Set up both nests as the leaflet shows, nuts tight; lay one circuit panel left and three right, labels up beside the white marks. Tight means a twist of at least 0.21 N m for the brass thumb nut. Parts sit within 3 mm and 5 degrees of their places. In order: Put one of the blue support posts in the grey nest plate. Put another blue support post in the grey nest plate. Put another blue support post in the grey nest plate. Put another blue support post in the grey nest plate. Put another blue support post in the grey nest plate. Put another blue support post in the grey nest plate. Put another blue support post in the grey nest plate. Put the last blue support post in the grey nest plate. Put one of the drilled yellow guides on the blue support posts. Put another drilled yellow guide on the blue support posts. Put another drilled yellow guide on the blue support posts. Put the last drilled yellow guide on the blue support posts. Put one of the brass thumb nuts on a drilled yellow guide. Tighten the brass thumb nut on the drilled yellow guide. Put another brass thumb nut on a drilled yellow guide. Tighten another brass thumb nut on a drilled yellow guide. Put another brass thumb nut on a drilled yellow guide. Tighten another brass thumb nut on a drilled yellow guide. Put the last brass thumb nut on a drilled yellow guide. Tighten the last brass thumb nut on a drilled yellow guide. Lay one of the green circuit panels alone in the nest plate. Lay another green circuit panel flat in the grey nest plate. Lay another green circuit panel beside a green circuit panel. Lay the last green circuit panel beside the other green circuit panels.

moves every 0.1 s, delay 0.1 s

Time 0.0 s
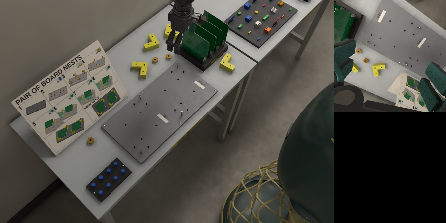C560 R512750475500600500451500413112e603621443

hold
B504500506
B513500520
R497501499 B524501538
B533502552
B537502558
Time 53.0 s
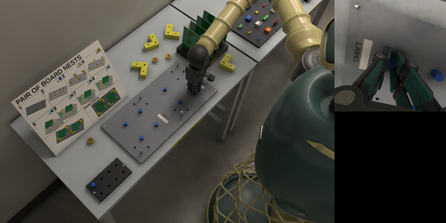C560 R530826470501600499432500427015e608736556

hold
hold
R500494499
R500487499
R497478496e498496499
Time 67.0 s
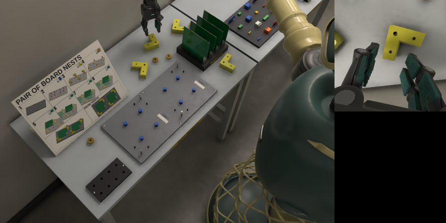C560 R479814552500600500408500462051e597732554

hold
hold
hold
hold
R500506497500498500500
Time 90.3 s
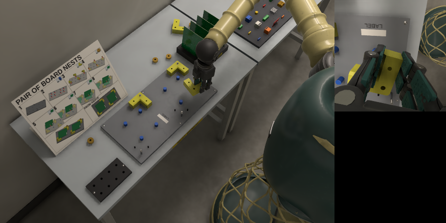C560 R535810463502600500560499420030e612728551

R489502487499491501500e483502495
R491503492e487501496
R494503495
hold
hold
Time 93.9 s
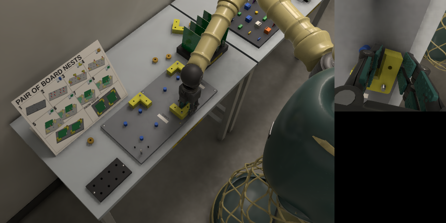C560 R522823445501600500573499432040e585733543

R488472521500511500503e515488506
R479484538500522500500e519494507
R472495550500529500503e521500508
R469498554500531500500e517501506
R469500554500532500500e516502506
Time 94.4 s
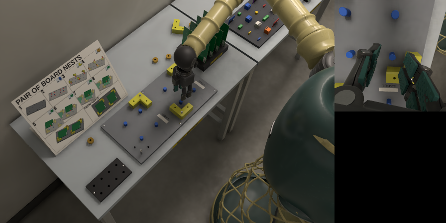C560 R514812460501600499550499414044e594727546

R470499554501532500500e513501505
R473499555501531500504e511500504
R475498557501531501500e509501503
R479499559501533501500e512501504
R485499560501534500500e513500504
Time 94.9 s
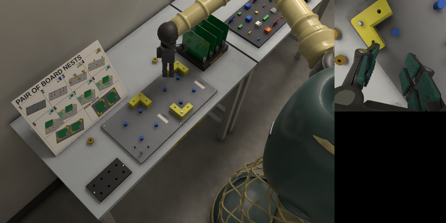C560 R499811490501600499493499400048e601728548

R490500560501533500500e513502504
R495499562501533501500e517502505
R501499562501534501505e518501505
R507499561501533500500e520500505
R511499561501533500500e521500505
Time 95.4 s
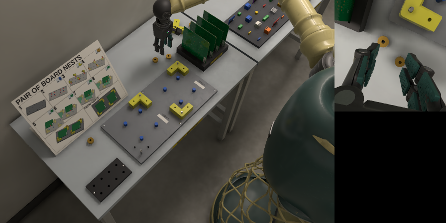C560 R494811523501600499436500424052e609729551

R515499559501531501497e524501505
R518499558501531501500e525504505
R520498558501531500500
R520499557500531500500
R518500553500533500500e516501502
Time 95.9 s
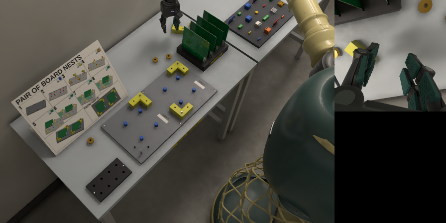C560 R503811556500600500404500474051e621730553

R515501544501528500500e510505502
R512502533501516500500
R507506521501507500500
R503510509
R500507501
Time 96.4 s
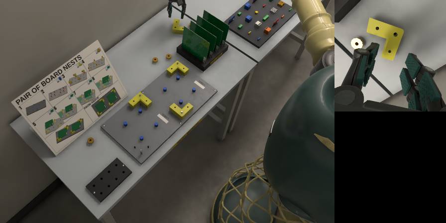C560 R510812578500600499401500514050e626731554

R500503499
hold
hold
R500506498
R500514496500501500500
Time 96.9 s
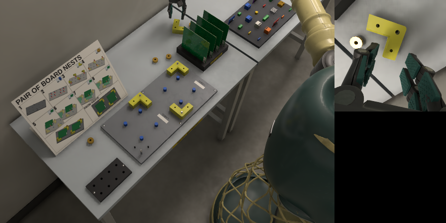C560 R511815579500600500401500514051e626732554

R500523495
R500527497500501500500
R500524498
R500518499500501500471
R500508499
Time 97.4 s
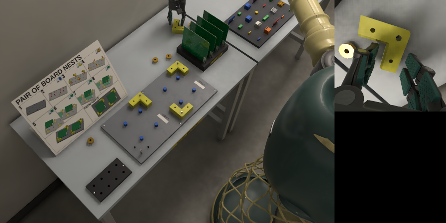C560 R511826577500600500401500515051e624734554

Re500504500
hold
R500498499
R500491499
R500481498
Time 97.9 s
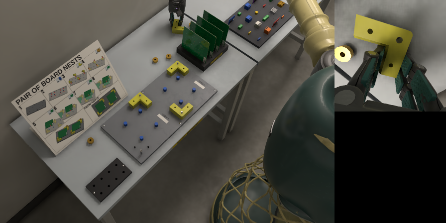C560 R511828577500600500401500516030e623736553

R499467496
R496458492500499500500e504490501
R487464478500496500500
R477478464500493499500
R470491454500491499500
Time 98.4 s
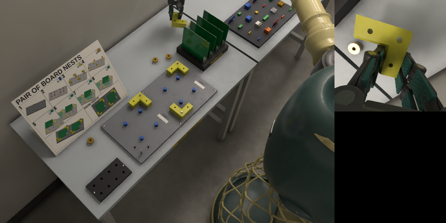C560 R508813573499600500401499513030e625731554

R468497449499490499500e473500495
R471498446500491500500
R475499444500492500500
R479499442500493501500e476497494
R482499441499493500500e478501494
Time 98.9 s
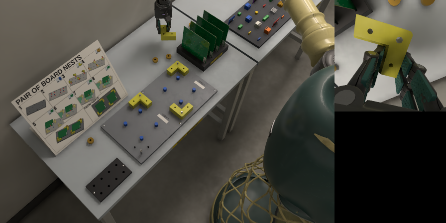C560 R493811546501600500400501497030e610729551

R485499440499490500500e479502494
R487499440499488500500e477499493
R489500440500488500500e477497492
R490499439500488500500e473497490
R491499439499488500500e474500490
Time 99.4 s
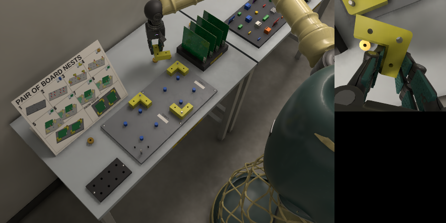C560 R485811514500600500402500478030e598728547

R492498440499489500500e473500489
R494501440500490500500e471500487
R493500440500490500500e469499485
R493499439499490500500e469499484
R494499439499490500500e468499482
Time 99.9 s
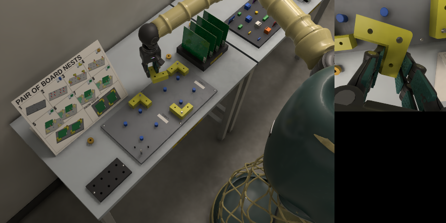C560 R480811482500600500409500459030e582728541

R494499438500490500500e465501479
R494499439500490500500e463500476
R494499438499490500500e463500474
R494501439499490500500e465500473
R494501440500489500500e463502469
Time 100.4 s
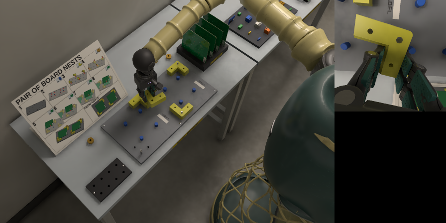C560 R476810449500600500418500442030e563727529

R494498441500489500500e466502470
R494499444499490500500e467500468
R496502450499491500500e472502471
R497502466e482503481
R498503483500498500500e490504489
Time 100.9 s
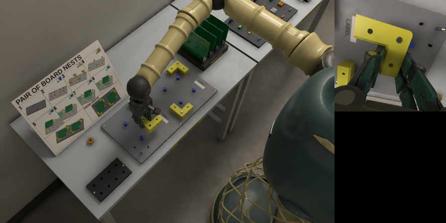C560 R473811419501600500431501428030e544728513

R500502494
hold
hold
hold
R495500493e495505493
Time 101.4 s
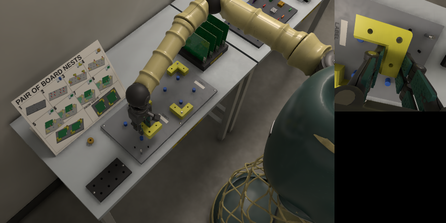C560 R473812414501600500432500427030e542729510

R491501485e490507488
R488501477
R485500473
R486503472e482504475
R487502477e486506480
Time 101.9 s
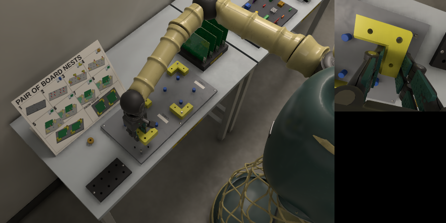C560 R468812406501600500432501427030e535730502

R492504487
R497506495
R501510498
R500510500
R500513500500501500500
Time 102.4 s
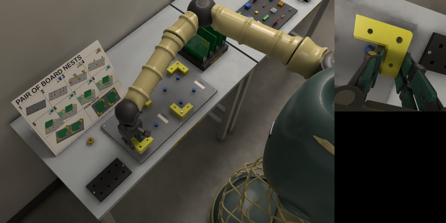C560 R464815399501600500432501427030e531733496

R500516499e499510499
R500515499e500510500
R500513500
R500510500
R500509500
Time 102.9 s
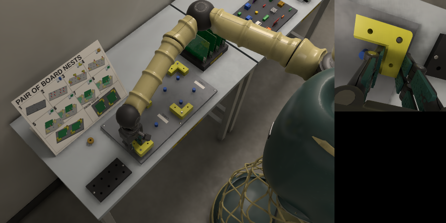C560 R464823399501600500431501427030e531737495

R500506500
hold
hold
R500500500
hold
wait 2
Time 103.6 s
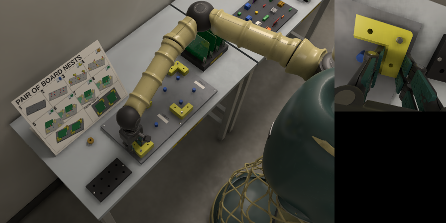C560 R464825399501600500431500427030e530737495

R500500500500500500515
R500500500500500500510
hold
hold
R500497499
R500490499
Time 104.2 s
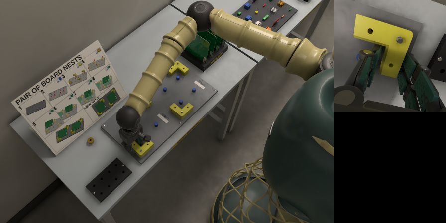C560 R464825399501600500431500427040e530737495

R500482500
R497474501e500488503
R493473501500497500504e501488501
R490482501500490500500e499492498
R485490502500480500500e497496495
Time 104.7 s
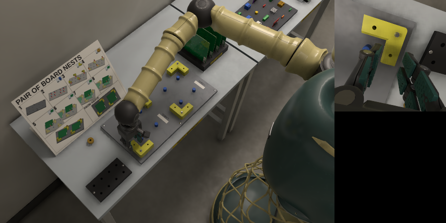C560 R463815400500600500433500426041e531732496

R476496503500468499500e494502490
R467497505500460500500e492503487
R463499506500457500500e491505485
R463500505500457501500e489506482
R463501505500457501505e490507482
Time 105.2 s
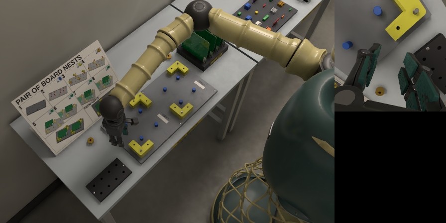C560 R449812402501600500486500401044e527733490

R463501505500457501500e490509481
R463500506501458501500e490507480
R465500506501458501497e489504478
R467501505500458501500e490504478
R473502504500462501500e493507482
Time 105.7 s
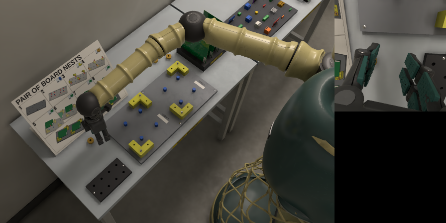C560 R429812405501600500561499421046e522736479

R479503503500468501500e494507485
R484506502500480501500
R486509502501491501500
R491511502501497501500
R497514500
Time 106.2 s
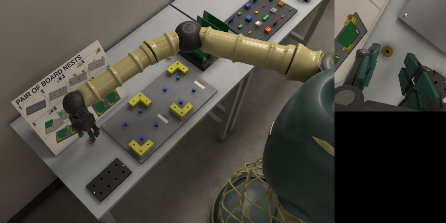C560 R417815407501600500591499458046e518740470

R500511500
hold
hold
hold
R500500500
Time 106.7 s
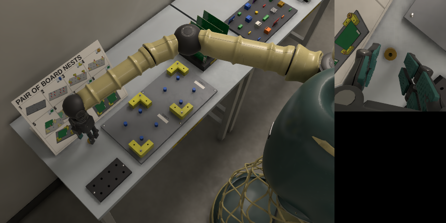C560 R416819407500600500591500459046e518741469

hold
hold
R501500500
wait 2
R500500500
hold
R500504500500498500500
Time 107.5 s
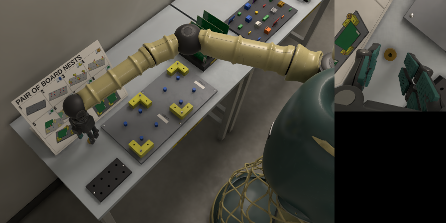C560 R416819407500600500591500459046e518741469

R500509499500495500500
R500516499500494500500e499512497
R500521500500495500500e499515497
R500520500500497500500e501513498
R500515500500499501473
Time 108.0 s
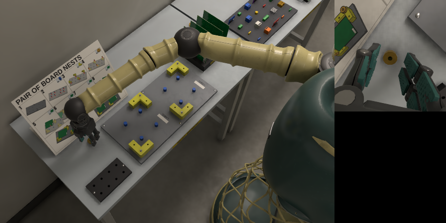C560 R416826407501600500594499465046e518746468

R500508499
R501503500500500500500
hold
R500499500
R500492500
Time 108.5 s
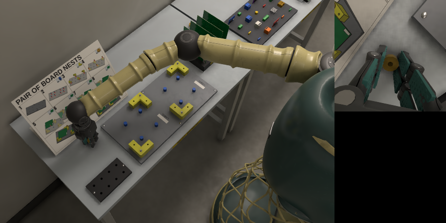C560 R417830407500600500594500466024e518748468

R500483499500500500494
R502470499e501484506
R504460499e503479509
R507466499500496500500e502483509
R510478497500491500500
